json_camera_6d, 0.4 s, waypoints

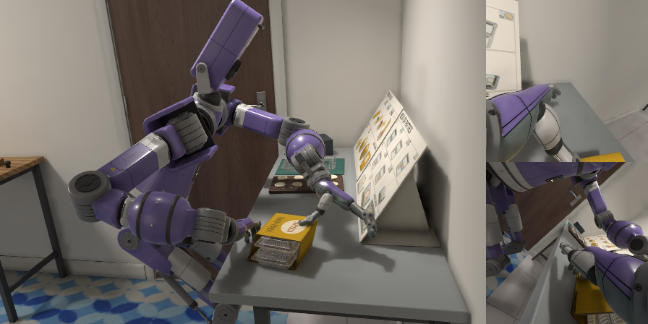R 16 240 1067, 40 80 45, 25 -57 79, 0, tips 64 96 80, 23 80 104, 5 84 112, -13 79 106. L 219 169 964, -24 89 -40, -92 -8 38, 96, tips 16 35 107, 21 -129 107, 4 -130 108, -13 -131 105. Base. Camera 545, -9 -95 -30
{"right": {"position": [0.016, 0.240, 1.067], "rotation": [-0.883, 0.205, 0.422, 0.245, -0.566, 0.787], "gripper": 0.000, "thumb": [0.064, 0.096, 0.080], "index": [0.023, 0.080, 0.104], "middle": [0.005, 0.084, 0.112], "ring": [-0.013, 0.079, 0.106]}, "left": {"position": [0.219, 0.169, 0.964], "rotation": [-0.308, -0.455, -0.836, -0.921, -0.076, 0.381], "gripper": 0.096, "thumb": [0.016, 0.035, 0.107], "index": [0.021, -0.129, 0.107], "middle": [0.004, -0.130, 0.108], "ring": [-0.013, -0.131, 0.105]}, "base": [0.000, 0.000, 0.000]}

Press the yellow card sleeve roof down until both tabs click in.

{"right": {"position": [0.018, 0.242, 1.065], "rotation": [-0.882, 0.201, 0.426, 0.251, -0.565, 0.786], "gripper": 0.000, "thumb": [0.065, 0.096, 0.079], "index": [0.023, 0.081, 0.105], "middle": [0.005, 0.084, 0.111], "ring": [-0.014, 0.078, 0.106]}, "left": {"position": [0.208, 0.175, 0.972], "rotation": [-0.335, -0.450, -0.828, -0.918, -0.043, 0.395], "gripper": 0.096, "thumb": [0.001, 0.033, 0.107], "index": [0.021, -0.130, 0.107], "middle": [0.004, -0.130, 0.109], "ring": [-0.013, -0.131, 0.104]}, "base": [0.000, 0.000, 0.000]}
